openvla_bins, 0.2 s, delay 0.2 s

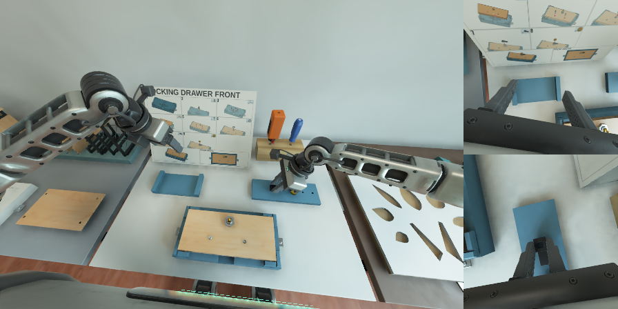R 156 114 554, -34 59 73, 8 -75 65, 21. L -198 -29 469, 13 37 92, 93 28 -24, 80. Base. Camera 533, 0 -65 -76

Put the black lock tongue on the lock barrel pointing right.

128 117 114 128 128 128 0 128 128 128 128 128 128 184 128 128 128
